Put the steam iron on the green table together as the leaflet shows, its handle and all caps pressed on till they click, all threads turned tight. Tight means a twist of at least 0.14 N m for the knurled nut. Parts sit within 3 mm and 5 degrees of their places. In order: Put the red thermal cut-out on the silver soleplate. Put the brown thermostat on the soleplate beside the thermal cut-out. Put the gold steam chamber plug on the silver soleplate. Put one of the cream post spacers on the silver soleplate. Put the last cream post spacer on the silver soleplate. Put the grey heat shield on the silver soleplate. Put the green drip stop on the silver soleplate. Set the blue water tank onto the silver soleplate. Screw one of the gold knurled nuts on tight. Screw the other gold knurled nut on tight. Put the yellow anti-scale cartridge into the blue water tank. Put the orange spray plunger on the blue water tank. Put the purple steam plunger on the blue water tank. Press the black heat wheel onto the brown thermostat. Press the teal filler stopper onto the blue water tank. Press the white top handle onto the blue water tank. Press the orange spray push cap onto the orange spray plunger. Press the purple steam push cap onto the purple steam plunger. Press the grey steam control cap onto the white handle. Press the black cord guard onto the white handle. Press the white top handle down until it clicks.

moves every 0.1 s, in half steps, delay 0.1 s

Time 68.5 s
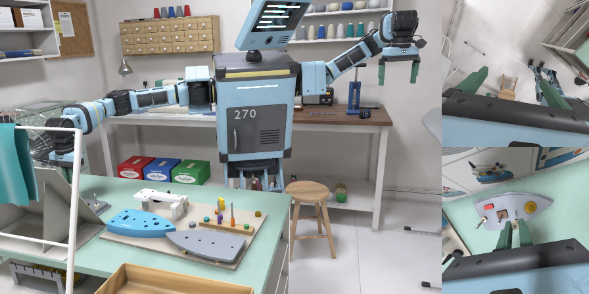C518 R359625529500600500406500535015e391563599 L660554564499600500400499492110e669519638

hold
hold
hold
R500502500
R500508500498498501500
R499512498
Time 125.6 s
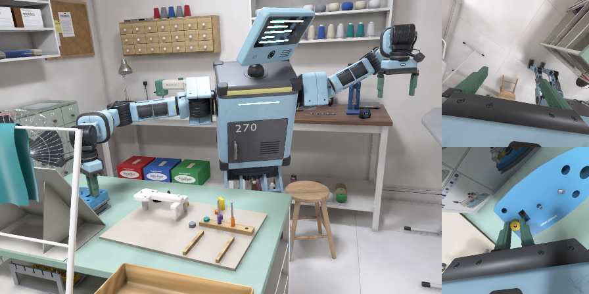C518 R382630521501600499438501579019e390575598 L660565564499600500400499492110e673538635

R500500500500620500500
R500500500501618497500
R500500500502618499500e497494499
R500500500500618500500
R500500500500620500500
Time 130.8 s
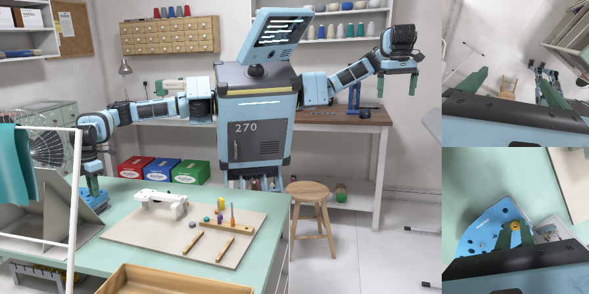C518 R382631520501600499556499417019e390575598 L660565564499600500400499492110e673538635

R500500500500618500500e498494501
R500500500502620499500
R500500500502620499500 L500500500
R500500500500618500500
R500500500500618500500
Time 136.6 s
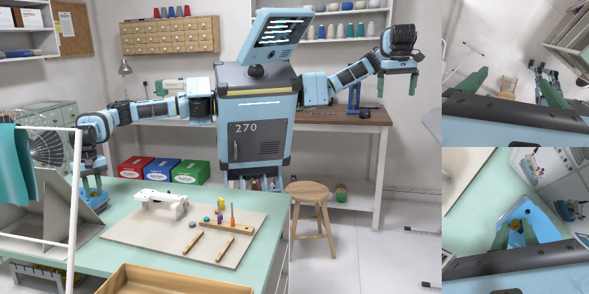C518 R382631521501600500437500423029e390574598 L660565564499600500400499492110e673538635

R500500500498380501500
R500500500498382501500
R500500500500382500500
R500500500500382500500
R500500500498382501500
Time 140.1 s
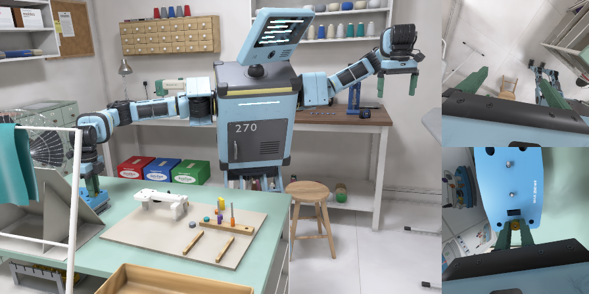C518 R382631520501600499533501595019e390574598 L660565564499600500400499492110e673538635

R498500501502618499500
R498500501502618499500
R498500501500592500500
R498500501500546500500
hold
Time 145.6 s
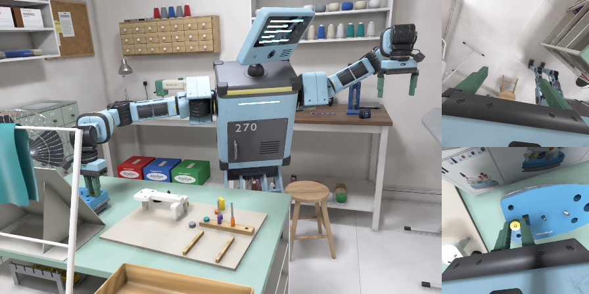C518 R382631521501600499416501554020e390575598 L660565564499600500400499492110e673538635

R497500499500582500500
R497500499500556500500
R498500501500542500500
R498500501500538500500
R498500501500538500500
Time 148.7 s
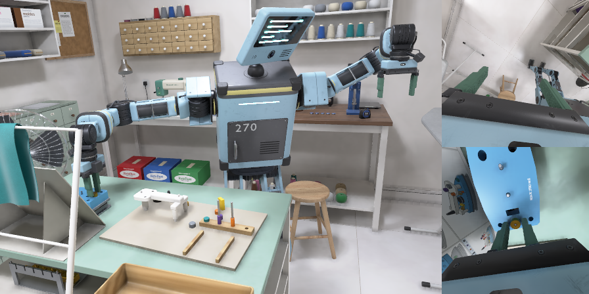C518 R382627521501600499533501595028e390574598 L660565564499600500400499492110e673538635

R577458504500466500500
R605468503500454500500
R621484503500450500503
R627494502500450500500
R628498504500450500500
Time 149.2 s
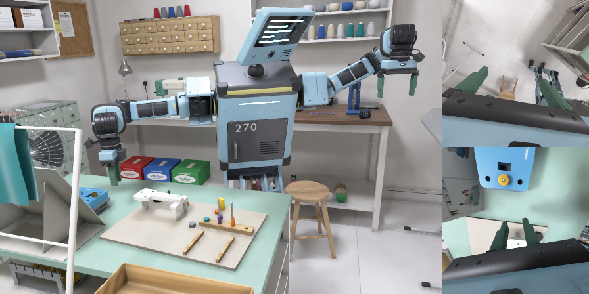C518 R410620521500600499493501600031e390574596 L660565564500600500400500492110e673538635

R628500504502450499500
R628502504502450499500e519520447
R627506502500450500500
R625512503500450500500
R621530503500450500500
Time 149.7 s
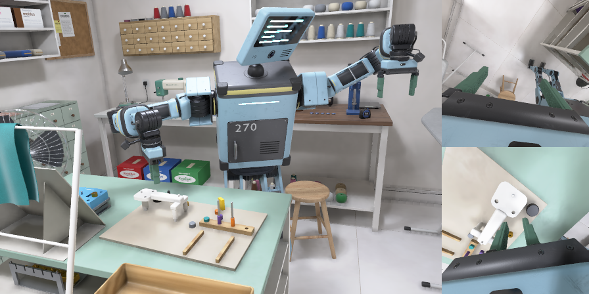C518 R444622522500600499449501586031e396580581 L660565564500600500400500492110e673538635

R610548503500452500500
R579566503500458500500
R545572501500468500500
R518558500502482499500
R504536500
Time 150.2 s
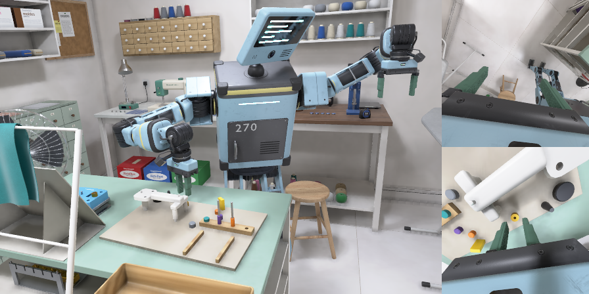C518 R462636522500600499424500565031e403589572 L660565564500600500400500492110e673538635

R500516500e497496504
hold
hold
hold
R497512499
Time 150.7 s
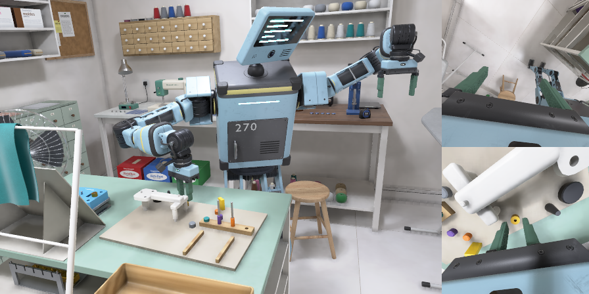C518 R462639522500600500423500564031e403589572 L660565564499600500400499492110e673538635

R497524499
R500528500500498500500
R502522499
R500514500
hold
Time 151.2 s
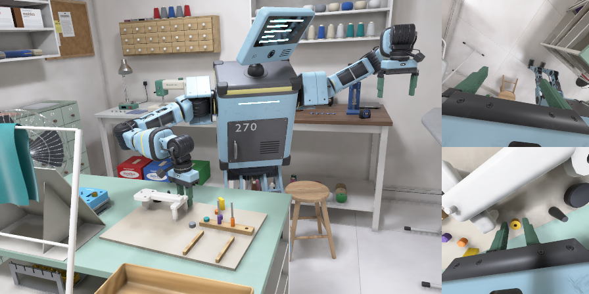C518 R462645522500600500423500563031e403591573 L660565564499600500400499492110e673538635

hold
R500498500500500500470
hold
R500500500
hold
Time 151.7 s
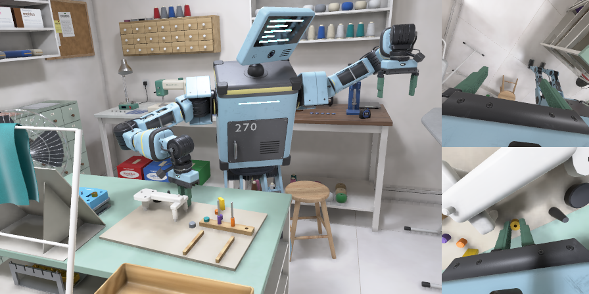C518 R462645522500600500423500563019e403591573 L660565564499600500400499492110e673538635

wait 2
R500494500
R498484501500496500500
R494458501500484500500
R483432501500468500500
R454416502500456500500
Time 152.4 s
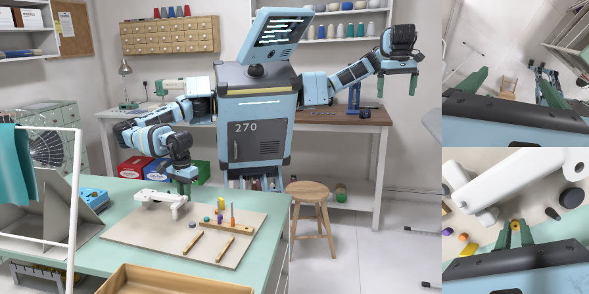C518 R461639522500600499418501557019e403590573 L660565564499600500400499492110e673538635

R425418504500446500500
R399438506500442500500
R384460506501442502500
R375480508501442502500
R373492507501442502500
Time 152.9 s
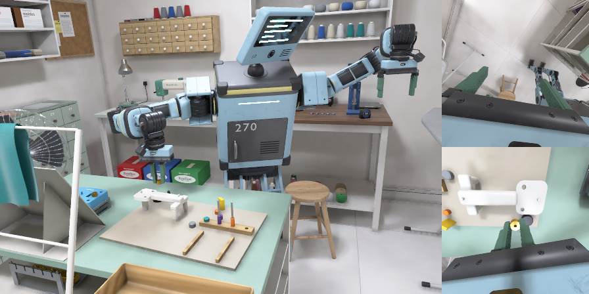C518 R437622524500600499400500510019e394579585 L660565564499600500400499492110e673538635

R373498507500442500500
R373498507500440500500
R373500507501440502500
R375500506499440503500
R375502506498442501500
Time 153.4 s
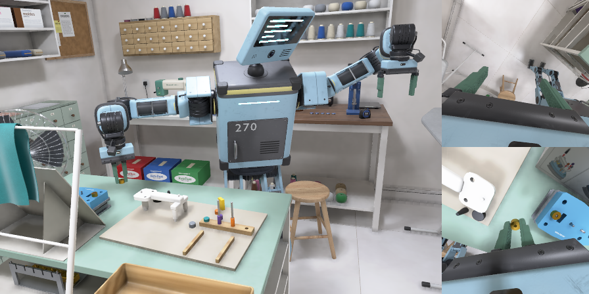C518 R399622526500600499412500452019e389571603 L660565564499600500400499492110e673538635

R373500507500442500500
R373502507501440502500
R377504507499440503500
R389508504499446503500
R407512504499456503500
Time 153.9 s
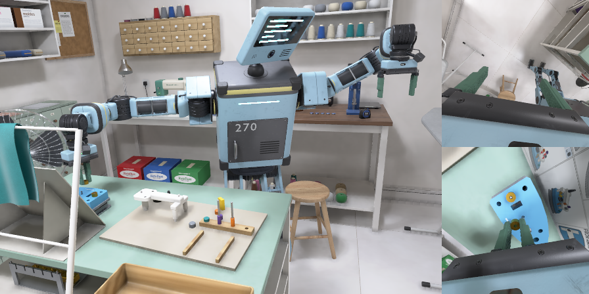C518 R369622529501600499444500417019e389570604 L660565564499600500400499492110e673538635

R444518502501472502500
R475520499501486502500
R495514498
hold
hold
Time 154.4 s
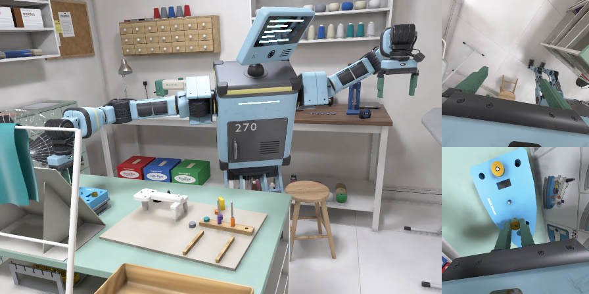C518 R358626529500600499460499408019e389573600 L660565564499600500400499492110e673538635

R502500499500498500500
hold
hold
hold
R500504500
R500510500497502499500
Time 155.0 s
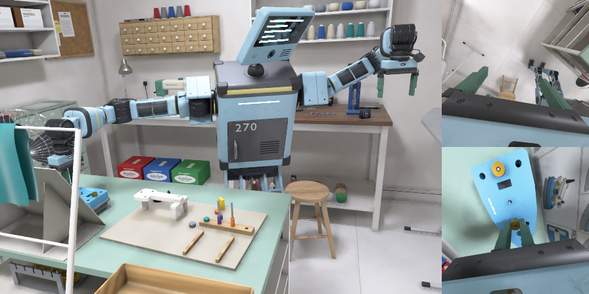C518 R358626529500600499461499408019e389573600 L660565564499600500400499492110e673538635

R500512500
R499510498
R499510498
R500512500
R500514500
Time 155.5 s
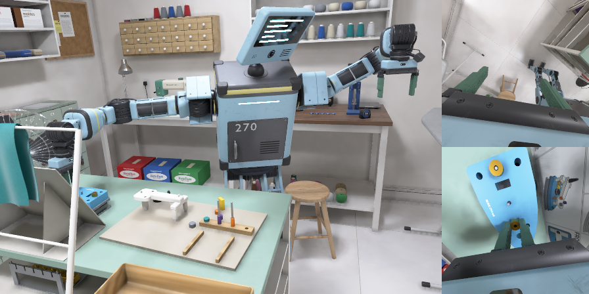C518 R358629529500600498460499408019e389573601 L660565564499600500400499492110e673538635

R500512500
R501512497
R500500500
hold
hold
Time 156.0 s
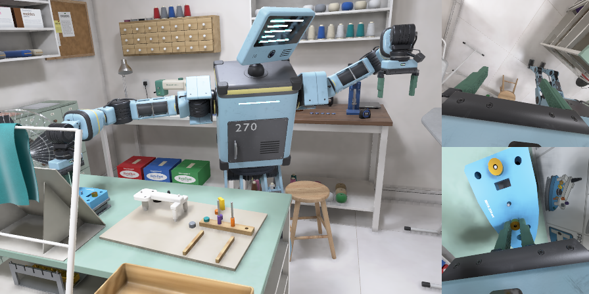C518 R358630529500600498460499408019e389573601 L660565564499600500400499492110e673538635

hold
hold
hold
R501500497500548500500
R501500497502596499500
R501500497499614498500
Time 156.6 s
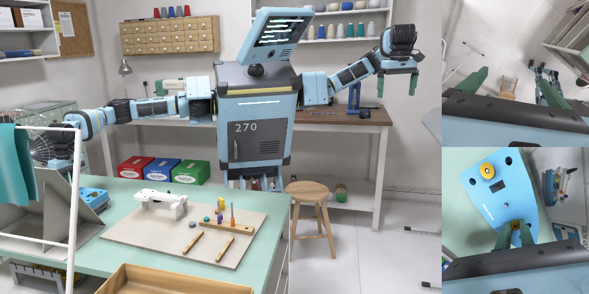C518 R358630529500600499440499420019e389573601 L660565564499600500400499492110e673538635

R501500497499616498500
R501500497499618498500
R501500497499618498500
R501500497499616498500
R501500497499616498500
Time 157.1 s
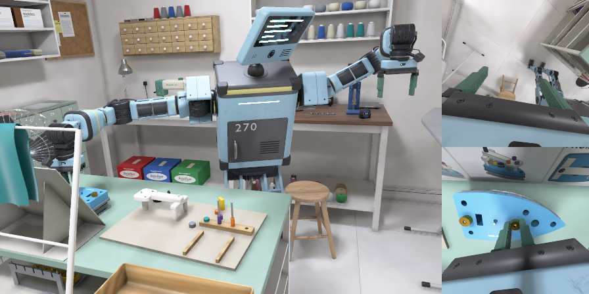C518 R358630529500600499403500526019e389573600 L660565564499600500400499492110e673538635

R501500497499616498500
R499500498499616498500
R499500498497618499500
R499500498497618499500
R499500498497618499500
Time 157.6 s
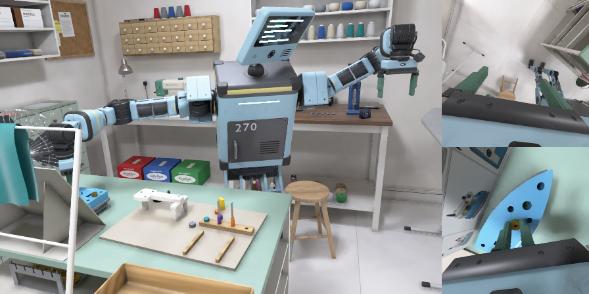C518 R358630529500600499478501598019e389573600 L660565564499600500400499492110e673538635

R499500498499616498500
R499500498499616498500
R499500498497616499500
R499500498500618500500
R499500498499618498500
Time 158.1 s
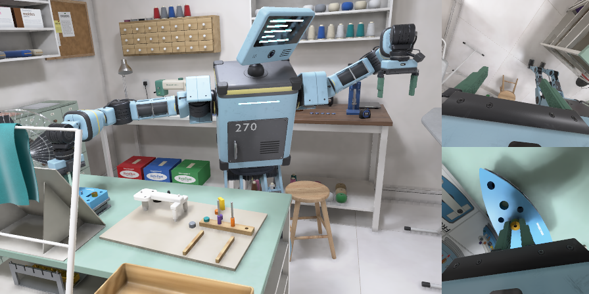C518 R358630529500600499576500565019e389574600 L660565564499600500400499492110e673538635

R499500498499616498500
R500500500500608500500
R500500500500570500500
hold
hold
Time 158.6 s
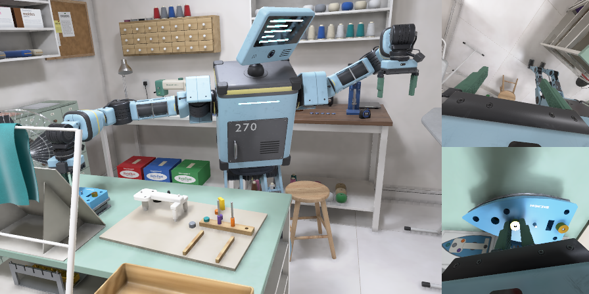C518 R358630529500600499600500497019e389574600 L660565564499600500400499492110e673538635

hold
R499500498500500500510
hold
hold
hold
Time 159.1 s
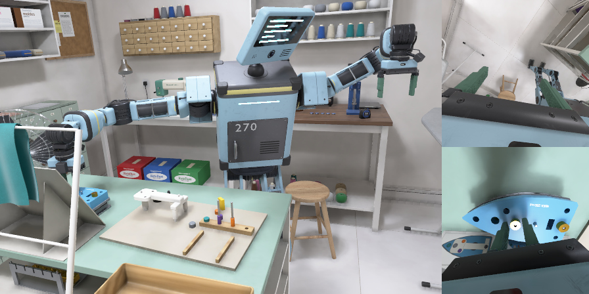C518 R358630529500600499600500497029e389574600 L660565564499600500400499492110e673538635

R501500502500474500500
R501500502500428500500
R500500500499394503500
R500500500499382503500
R500500500500382500500
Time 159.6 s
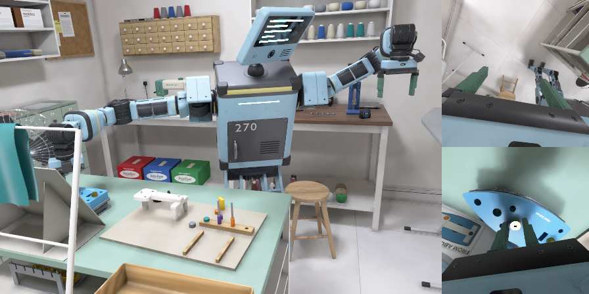C518 R358630529500600498580501560029e389573601 L660565564499600500400499492110e673538635

R500500500500382500500
R500502500501382502500
R500500500501380502500
R500500500501380502500
R500500500500382500500
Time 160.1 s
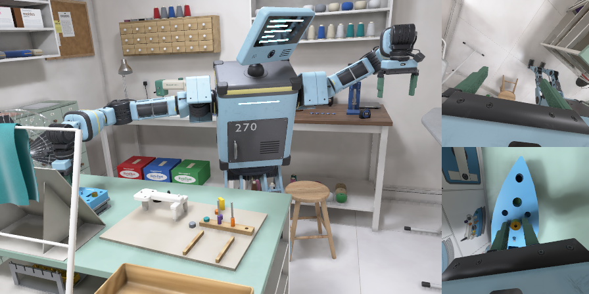C518 R358630529500600499483501599029e389574601 L660565564499600500400499492110e673538635

R500500500500382500500
R500500500501382502500
R500500500501382502500
R500500500500380500500
R500500500500380500500
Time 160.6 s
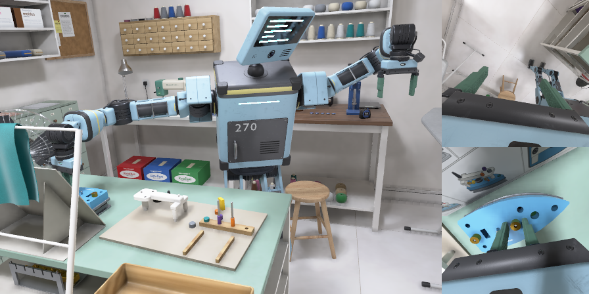C518 R358630529500600499408501540029e389574600 L660565564499600500400499492110e673538635

R500500500499382503500
R500500500499382503500
R500500500501382502500
R500500500501382502500
R500500500500382500500
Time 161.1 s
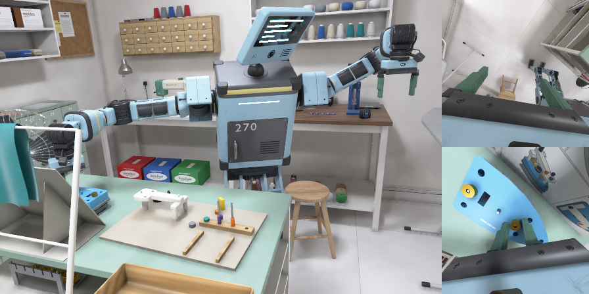C518 R358630529500600499423499436029e389574601 L660565564499600500400499492110e673538635

R500500500500382500500
R500500500501382502500
R500500500501380502500
R500500500500382500500
R500500500498382501500
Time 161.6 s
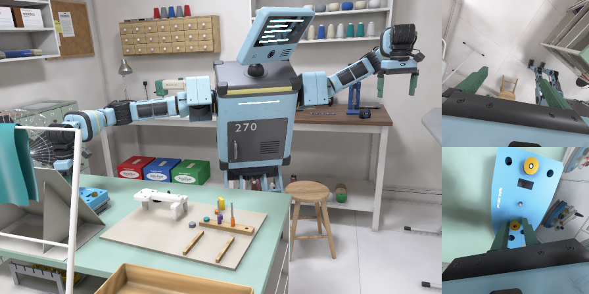C518 R358630529500600499522499403029e389574600 L660565564499600500400499492110e673538635

R500500500498382501500
R500500500501408502472
R500500500501454502500
hold
hold
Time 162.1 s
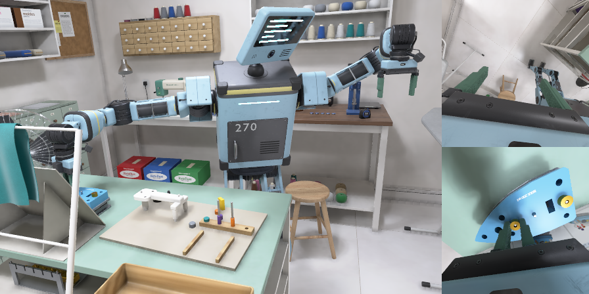C518 R358630529500600499583500444020e389574601 L660565564499600500400499492110e673538635

R500500500499528498500
R500500500499574498500
R502500499500606500500
R502500499499616498500
R502500499499620498500
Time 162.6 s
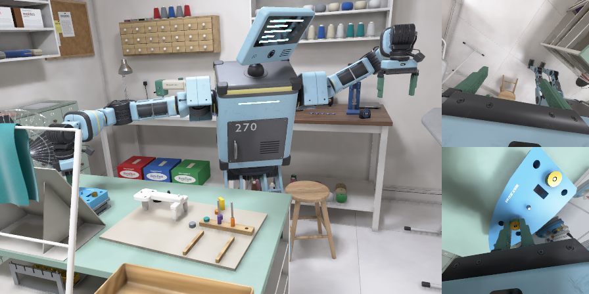C518 R358630529500600499529499404019e389574601 L660565564500600500400500492110e673538635

R502500499499618498500
R502500499499618498500
R502500499499618498500
R501500497499618498500
R501500497499620498500
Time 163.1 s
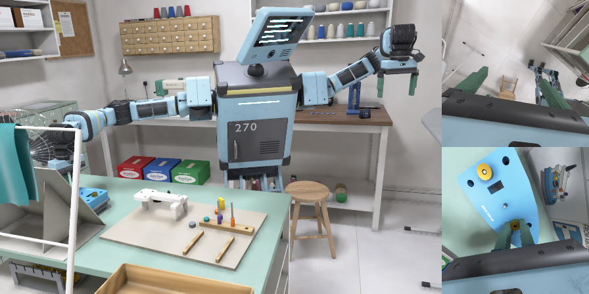C518 R358631529499600499436499423019e389574601 L660565564500600500400500492110e673538635

R501500497499620498500
R501500497499618498500e497492499
R501500497499618498500
R501500497497628499500
R501500497497624499500
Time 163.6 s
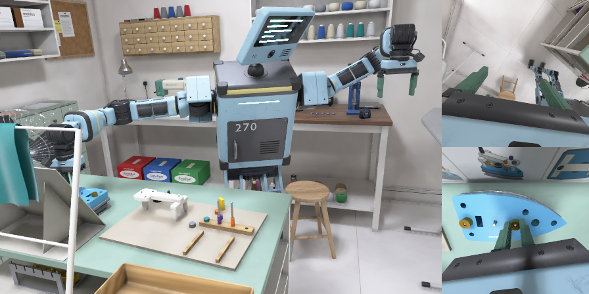C518 R358630529500600500402500522019e389574600 L660565564500600500400499492110e673537635

R501500497497618499500
R499500498499618498500
R499500498499618498500
R499500498497618499500
R499500498497620499500
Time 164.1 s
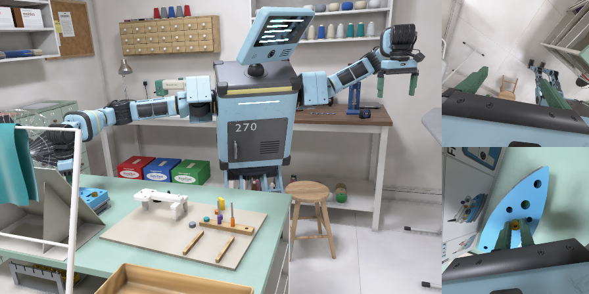C518 R358631529500600499475500597019e389574600 L660565564499600500400499492110e673538635

R499500498499620498500
R499500498499618498500
R499500498497618499500
R499500498500618500500
R499500498500620500500
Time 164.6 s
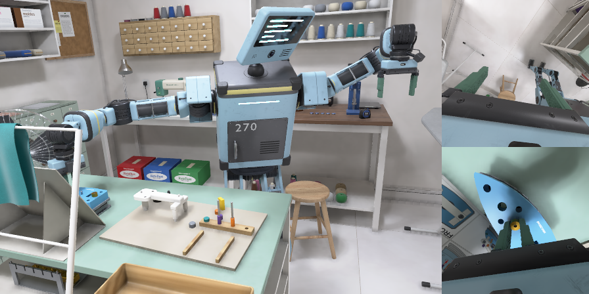C518 R358631529500600499582500557019e389574600 L660565564499600500400499492110e673538635

R499500498500620500500
R500500500499592498500
R500500500498544501500
R500500500500512500500
hold
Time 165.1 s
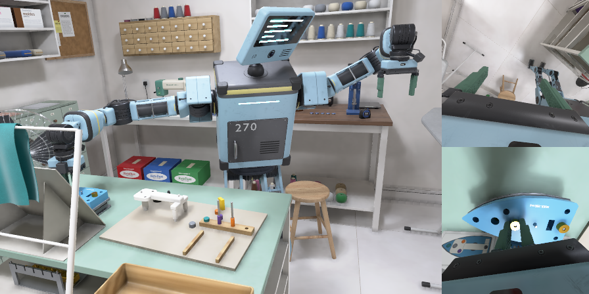C518 R358631529500600499600500496019e389574601 L660565564499600500400499492110e673538635

hold
R500500500500500500510
hold
R500500500
hold
R500500500500474500500
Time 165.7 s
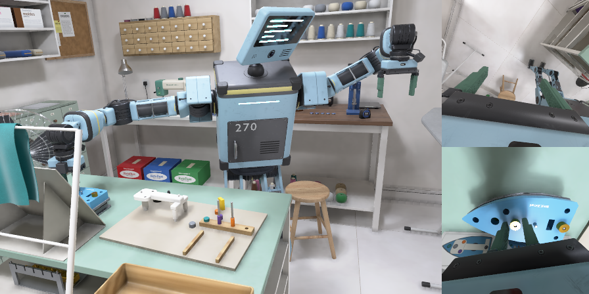C518 R358631529500600499600500496029e389574600 L660565564499600500400499492110e673538635

R500500500500426500500
R500500500500394500500
R500500500500384500500
R500500500499380503500
R500500500499380503500
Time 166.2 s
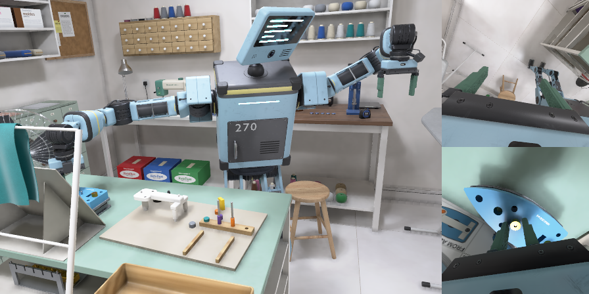C518 R358631529500600499580500559029e389574600 L660565564499600500400499492110e673538635

R500500500500380500500
R500500500500382500500
R500500500501382502500
R500500500501382502500
R500500500500382500500
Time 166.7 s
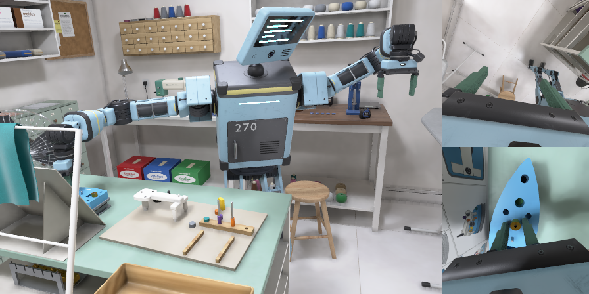C518 R358631529500600499472501596029e389574600 L660565564499600500400499492110e673538635

R500500500500382500500
R500500500501380502500
R500500500501380502500
R500500500500382500500
R500500500500382500500
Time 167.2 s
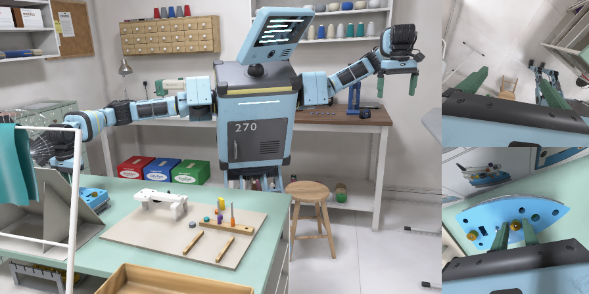C518 R358631529500600499402500519029e389574600 L660565564499600500400499492110e673538635

R500500500499380503500
R500500500499382503500
R500500500501382502500
R500500500500382500500
R500500500500382500500
